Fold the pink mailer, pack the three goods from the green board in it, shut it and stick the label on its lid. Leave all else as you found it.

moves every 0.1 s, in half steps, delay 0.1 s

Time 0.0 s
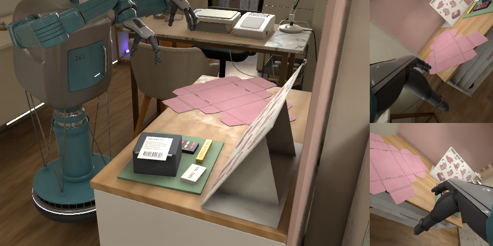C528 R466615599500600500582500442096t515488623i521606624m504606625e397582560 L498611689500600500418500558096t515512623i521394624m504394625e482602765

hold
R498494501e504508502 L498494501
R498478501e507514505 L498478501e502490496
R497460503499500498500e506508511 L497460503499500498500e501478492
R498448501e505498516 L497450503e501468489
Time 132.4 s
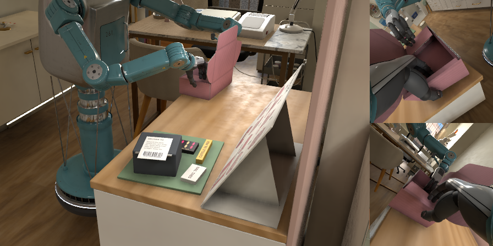C528 R515647621518595524555470578038t515521625i521572625m504575626e427629585 L538660661503600505541494591045t515484625i521427625m504423625e504612731

R518526503462496526500 Lt501492499i501496501
R514532501468498524500m499498500 Lm500501501
R508540501474500519500 Lt501492499i501495501
R504530499483500511500m500497499 Lt501492499
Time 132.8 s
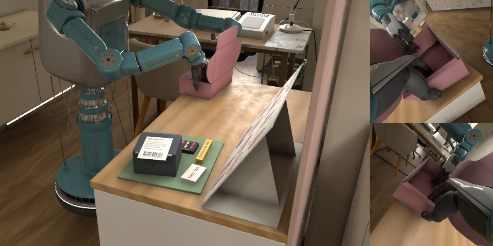C528 R517654621498600497556503583038t515521625i521573625m504575626e439620589 L539660661503600505541495591045t515484624i521426625m504423625e504612731

R502514499 Lt501491499i500495501
Ri501500500m500498499 Li500494501m500502501
Rm500498500
R504504499t500502500m500499500
R503514503506502498500t500506500 Lt501491499i500493501
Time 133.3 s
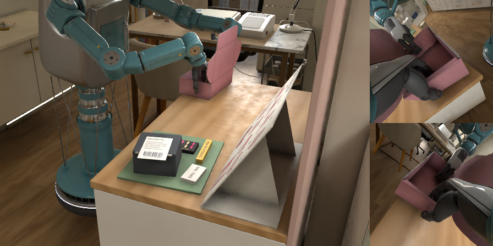C528 R517655621497600494556507583037t515521625i522573625m504574626e440619590 L539660661503600505541495591045t515484624i521426625m504422625e504612731

R499528508512504493500i499500500 Lm499503501
R497526505t500505500 Li500492501
R497514500503500497500t500504499i500497499m500498499 Lt501490499
R500506497t501515496i500490498m500494498
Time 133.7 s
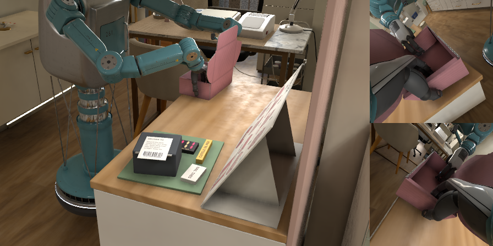C528 R516659622500600499557500582033t515525625i521573625m504573626e437623589 L539660661503600505541495591045t515484624i521426625m504422625e504612731

R499504496t503526491i500483496m501490497 Li501491501m500504501
R501502494504500499500t504529489i499482495m501489497
R502500496509500495500t504527489i499484495m500490497 Li501490501
R500500497511500494500i499484495
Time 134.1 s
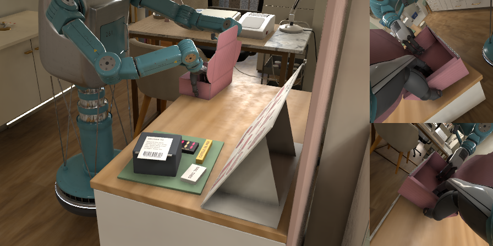C528 R516659621501600501557498582021t515531623i521566624m504568624e435624588 L539660661503600505541495591044t515483625i521425625m504422625e504612731

R500498497511500494500t503525490m500492498 Li500490501m500505501
R502496499509500492500t503524491i500487496 Lt501490498
R503494500509500492500i500488496m501494499 Li500489501
Rt503522491i499489496m500495499
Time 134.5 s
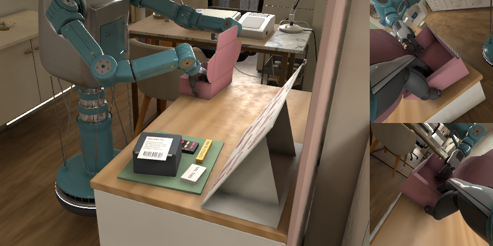C528 R515659619506600507557491582007t515538621i521558623m504561623e432626587 L539660661503600505541495591044t515483624i521425625m504423625e504612731

Rt503522491i499489496m500495499
Li500488501
Rt504523490i500489496m500495499
R507496505 Lt501491499i500486501m500503501
L502512506504500499500t501492499i500485501m500502501
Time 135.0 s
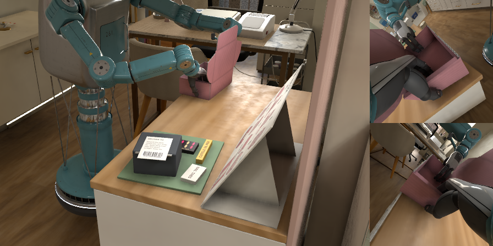C528 R515659619507599508557489582004t515539622i521557623m504559623e431626587 L539660661503600504541495591044t515483624i521425625m504423625e504612731

L506488511502500499500i500484500
L502456509500500500500t500495499i500487500
R501496504502500499500i499488495m501495497 L494426505t500497500i500498500m500498500
L488416504t500499500i500509500m500497499
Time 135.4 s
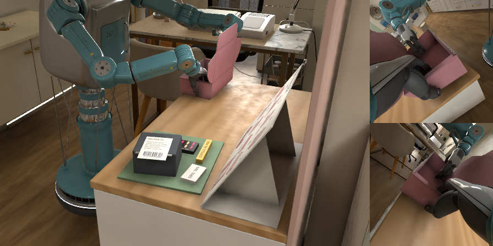C528 R515659620507599509557488582004t515539622i521557623m504560624e432626587 L539651663503600504542495591047t515479624i521410626m504425626e505609734

Rt504525489i499486495m500493497 L491420508t500500501i500511500e512464518
L495446507t500502500i500509499
L497478503t500502500
Rt503522490i500483493m501492497 Lt500504500
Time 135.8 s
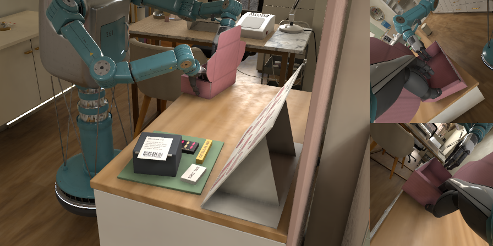C528 R515659620508599510557488582004t516541622i520559624m504560624e431626587 L538640664503600504542495591043t515480624i521421625m504422625e507604737

Lt500504500
hold
Lt500502500
hold
hold
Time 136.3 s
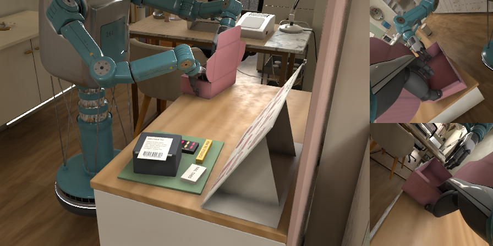C528 R515659620507599509557488581004t517541622i522559624m505560624e431626587 L537640664503600505542495591047t515484624i521422625m504422625e507604737

hold
R503502495500496500500 L465494479498502501500t500496500i500504500m500505500
R505500491500492500500 L432484458495504504500t500495500i500505500
R507500487500490500500 L418480443493504504500m500505500
R509500485500488500500 L421482435493502504500t500496500i500504500m500505500
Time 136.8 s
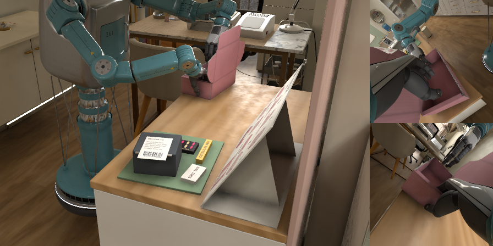C528 R516659619507599510554488583004t517541622i522559624m505560624e433626587 L528637658501600502543497590040t515481624i521426625m504426625e506606736

R510502484500486500500 L427492417497498503500t500496500i500504500m500505500
R510500484500486500500 L433504399i500504500m500505500
R509502482500488500500 L440510389498496501500t500496500i500504500m500505500
R509500485500488500500 L450516391498496501500t500496500i500504500m500505500
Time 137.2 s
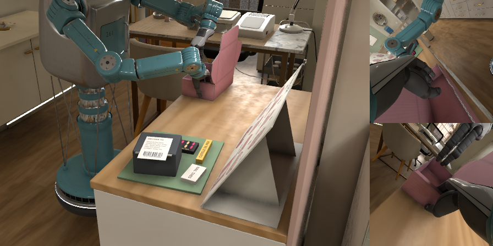C528 R518659615506599511545488589004t517541622i522559624m505560624e438621589 L511637636500600500542500591029t515476624i521431625m504433625e503608721

R508500488500488500500 L466522411500494500500t500496500i500504500m500505500
R508500491500492500500 L482526437500494500500t500496500i500504500m500505500
R505498496500496500500 L495518468499496498500t500496500i500504500m500505500
L500508490499498498500t500496500i500504500m500505500
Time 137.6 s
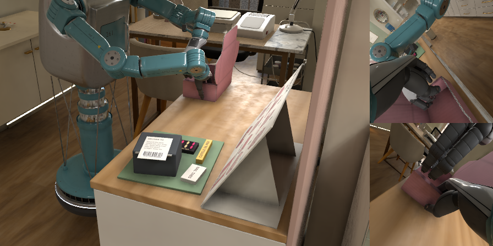C528 R520659613505599511539487591004t517541622i522559624m505560624e441618590 L506641622500600501539500592019t515472624i521436625m504439626e498607709

Lt500496500i500504500m500506500
Lt500496500i500504500m500506500
Lt500496500i500504500m500506500
Lt499496500i500504500m500505500
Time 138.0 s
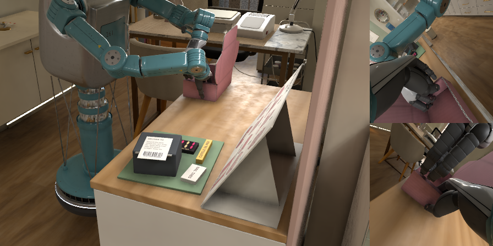C528 R520659613505599511539488591004t517541622i522559624m505560624e441618590 L506641622500600500538500592008t516467624i521441625m504446626e498607709

Lt499495500i500504500
Lt500495500i500505500
Lt500495500i500505500
Lt500495500i500505500
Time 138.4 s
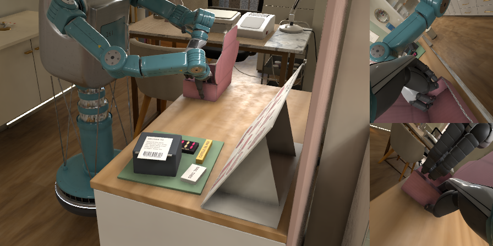C528 R520659613505599511539488591004t517541622i522559624m505560624e441618590 L506641622500600500538500592000t515462624i521445625m504449626e498607709

R499502498 Lt500499500i500501500
Lt501491497i499506498m500503498
Lt502481492i499513494m501506496
Lt504472487i498519491m501509495
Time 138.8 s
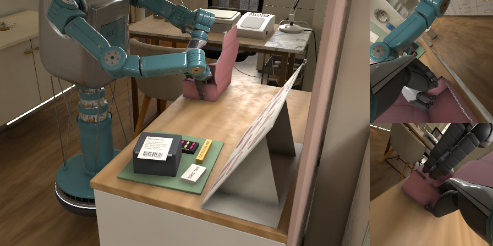C528 R520659613505599511539488591004t517541622i522559624m505560624e441618590 L506641622500600500538500592000t515458624i521449625m504451625e498607709

Lt503479491i498514494m500506497
Lt501489495i498508497m500503499
Rt500515494i498487495m500495498 L500502500t501498498i500503498m499500500
Rt500510496i498490496m499497499 L500506497t501502499i502502499m500499500
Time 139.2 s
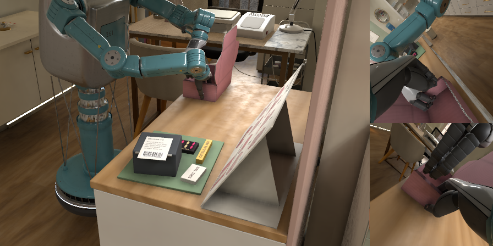C528 R520659613505599511539488591004t517541623i522559624m505560624e441618590 L506641622500600500538500592000t514456623i520448626m504451624e498607709

Rt499507498i499493497m499498499 L501512494500498500500i501501500
Rt500505499i500494498 L499514496
Rt500503499i500496498m500499499 L499516498t500499500
Rt500503499i500497499m501500500 L501520502e501502504
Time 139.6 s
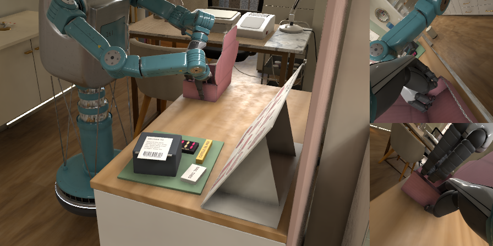C528 R520659613505599511539488591006t516539623i521559624m504560624e441618590 L506643621500600500538500593000t514459623i521450625m504451624e497608709

Rt500502499 L501524502
R500500500m500499500 L501530504
Ri500497499 L501532504
Rt501502500i500498500 Li501496501
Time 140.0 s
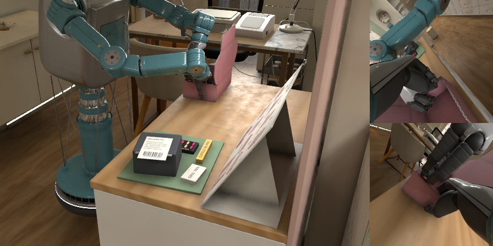C528 R519659613505599511539488591007t515538623i521559624m504560624e441618590 L506644621500600499538501593000t513461624i521453624m504451624e498608709

Lt501497499
Rm501500500
Rm500499500
Rt500501500i500499500 L504518505t501500499i501493502m500498501
Rt500500499i500500499m499500500 L504498505t500509500i501485503m500490501
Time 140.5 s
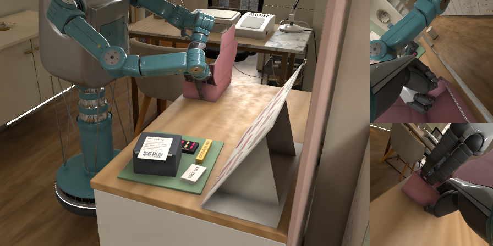C528 R519659613505599511539488591007t515538624i521559625m504560625e441618590 L506644621500600499538501593000t514461623i521452624m504451624e498608709

Rt500499500i500501500m500501500 L507478515t500519501i502480503m499478503
Rt500498500i500502500m500502500 L515456534t500521501i501476502m500483500
R500500503498500501500t500497500i500503500m500503500 L521454555500490503500i499484500m501486500
R501500504494502502500t500497500i500503500m500503500 L527472568502470512500t501506500i499492499m501492499
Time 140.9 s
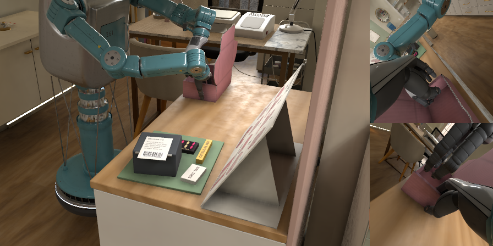C528 R519659613505599511539488591010t515536624i521561625m504562625e441618590 L508638626500600500537500593033t514479624i523429627m504432626e500606712

R504500507491504505500t500489500i500509500m500509500 L532488574502458519500t501501500m500495500
R502500509489504506500t500484501i500513501m500514501 L534492576502454522500
R502500509488504504500t500485500m500511500 L532492574502454519500i499500500
R502500509490504503500t500491500 L532490574502454519500
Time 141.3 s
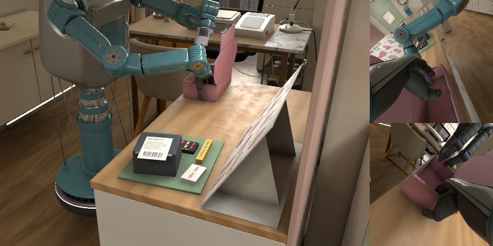C528 R520659614502600504541495591034t515524624i521572625m504573625e442618591 L515635641487599499507502600042t514482624i522425626m504426625e504609728

R502500509491504505500 L529492580499452521500t501499500i499501500
R502502509491502505500 L522496588496446527500e493516602
R502502509491502505500 L516500593490442529500
R501502507489504506500 L513500592488442530500
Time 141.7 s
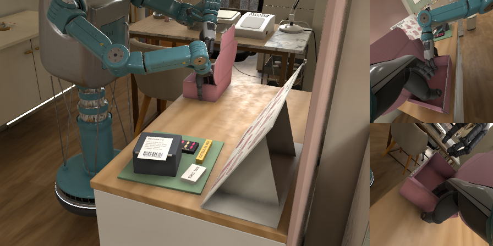C528 R520659615499600497543503590043t515518624i521575626m504576625e443617592 L520633659473596490469501595041t515481624i521425626m504426625e504612747

R501504507491504505500 L528502588482444532500
R500508503 L554504579472446536500
R500514500 L572508576462446539500
R499520498i500502499 L576510575459446538500
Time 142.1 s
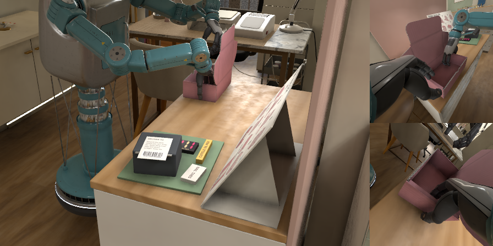C528 R520660617496600493545508589043t515518624i521575626m504576625e444616593 L528633676460583460432503574041t515481624i521425626m504426625e496617770

R499526498i499503500 L581510555465456533500
R499530496 L589508523475470523500
R499532496i499505501m500501501 L596508491485484513500
R498532494 L601506469492494506500
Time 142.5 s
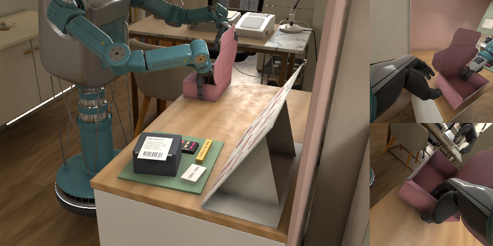C528 R520660617497600494545506589041t515518624i521573624m504575624e444617593 L545634684460561432414500551041t515481624i521425626m504426625e490621777

Ri499507502m501502502 L601504459495498504500
Ri499508502m501503502 L598504459497500503500
Ri499509502 L581504454
Ri499510502m501504502 L548504438499500498500
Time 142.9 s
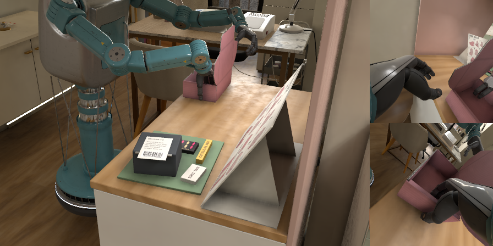C528 R521660617498600495545506589041t515517624i521572624m504575624e444617593 L566634676458556428413499550041t515481624i521425626m504426625e500618757

Ri499511502m500504502 L514502432
Ri499512502 L489502439502500499500
Ri499512502m500504502 L480502457
Ri499512502 L488502479500500500500
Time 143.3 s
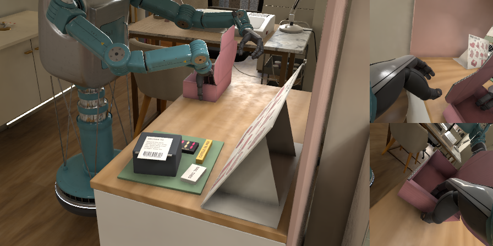C528 R520660617498600495545505589042t515517624i521573625m504576625e444617593 L566634663459556428413500550041t515481624i521425626m504426625e503615743

Ri499513501m500504502 L498502494
Ri499514501
Rm500504502
Ri498515501
hold
Ri498516501m500504502 L509504498
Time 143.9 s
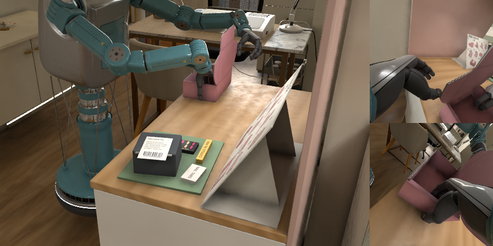C528 R520660617498600495545505589042t515517624i521573625m504576625e444617593 L566634663459556428413500550041t515481624i521425626m504426625e502616744

hold
hold
Rm500505501
Ri500507500
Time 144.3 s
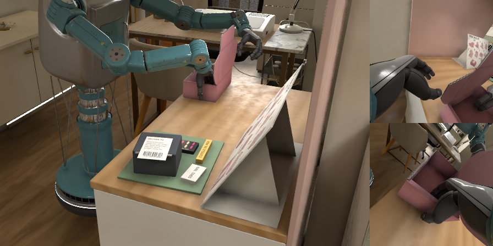C528 R520660617498600496545505589046t515517624i520581626m504576626e444617593 L566634663459556428413500550041t515481624i521425626m504426625e503615743

Ri500506501
Ri500504501 L491504502500502500500
Ri500503501 L474506509500504500500e491516536
Ri500502500 L460508512501506502500
Ri500502500m499503500 L454510507501508502500
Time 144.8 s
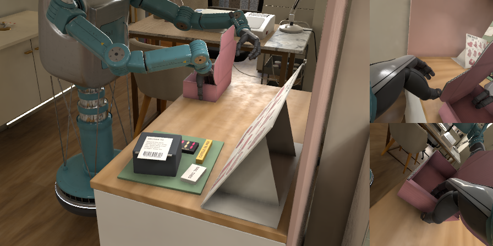C528 R521660617498600496545504589047t515517624i521581626m504578626e444617593 L562634664458556429414500551040t515480624i521425626m504426625e501618749

Ri500501500 L453510497502508499500
Rm499503500 L456508487502508499500t500502501
Ri500500501m500502501 L461506475t500503501
Ri500500501 L468502464501498502500t500504501
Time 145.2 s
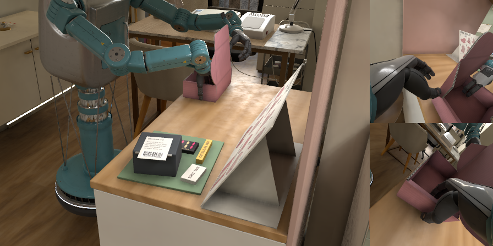C528 R521660617498600496545504589047t515517624i521580625m504578625e444617593 L553635664455557432417501556038t515478624i521425626m504426625e499621753

Ri500499501m500501501 L479498455501492502500
L490496449500486500500t501503501
Ri500498500m500501500 L502496449498486501500
L512498449496488501500t502502500
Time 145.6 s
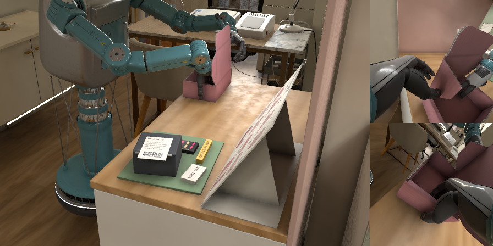C528 R521660617498600496545504589046t515517624i521579626m504577626e444617593 L548635655459557429414500550041t513482625i521425626m504426625e498623751

Ri500498500 L525500451494490502500
Ri500497500 L533502458497490503500t503499500
Rt501503500i500498500m500499500 L518502490t503497500
Rt501507500i500495500m500498500 L485502535502502499500t503496500
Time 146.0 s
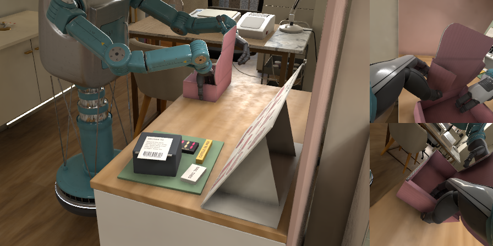C528 R521660617498600496545504589045t515517624i521579625m504577625e444617593 L552634646462555425411500545045t515485625i521425626m504426625e499622745

Rt501511499i500493500m500496500 L480500570502510499500t502495499
Rt501509499 L505498581502516499500t500495499
L518498560500514500500t499498500
Rt500505499i500494500 L513500528
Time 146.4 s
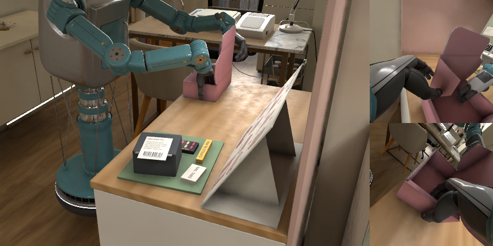C528 R521660617498600496545504589042t515520624i521579625m504573625e444617593 L551634660458556429414501551039t517480624i521425626m504426625e498623754

Rt500503499i500495500m500501500 Lt499501500
Rt500502500i500496500
Rt500501500m500502500
Rt500501500i500497501
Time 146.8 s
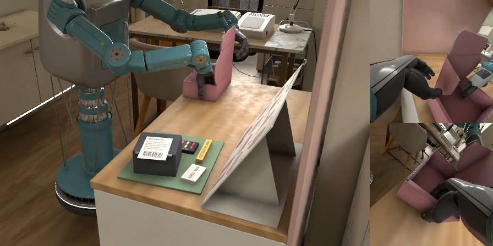C528 R521660617498600496545504589042t515519624i521579625m504573625e444617593 L551634662456556429415500553040t516480624i521425626m504426625e498623755

Rt500501500
L502502496
Rt501500500
L500502497
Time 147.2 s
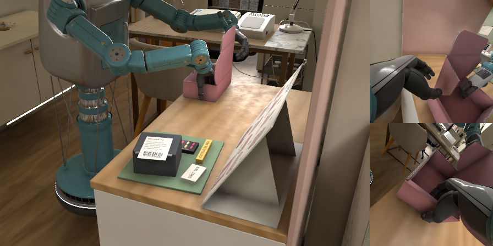C528 R521660617498600496545504589043t515519624i521579625m504575625e444617593 L551634662456556429415500553040t516481624i521425626m504426625e498623755

hold
hold
Rt500501500 L493500485t499497500i500505500m500503500
L484496471t499495500i500506500m500505500e503496497
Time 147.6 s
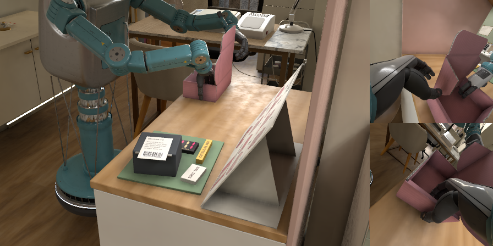C528 R521660617498600496545504589044t515518624i521579625m504575625e444617593 L550633661456556429415500553039t515480624i521427626m504426625e498623755

L481496464500498500500i500506500m500505500
L482500463500496500500t500496500i500502500m500505500
L487504465501494502500t501496500m500505500
L495504468501492502500t501496500m500505500
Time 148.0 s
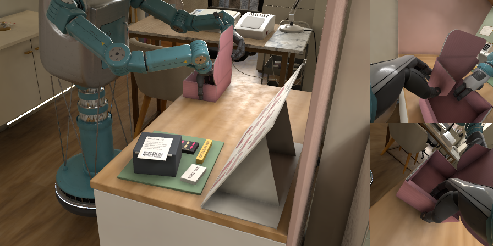C528 R521660617498600496545505589044t515518624i521579625m504575625e444617593 L546633655458556428414500551029t514476624i521431626m504432625e498623754

L500502474500492500500t501502500m500502500
L504502479500494500500t501498499i500504499
L506502482500494500500t501496499i500505499m500500499
L506502485500492500500
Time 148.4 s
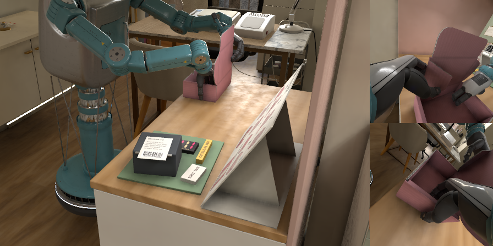C528 R521660617498600496545505589044t515518624i521579625m504575625e444617593 L546633650462556426411500546024t514474624i521434625m504435625e498623751

L507504487500492500500t501495499i500503499
L507504489500494500500
Lt501495499i500503499m500502500
Lt501494499i500503500
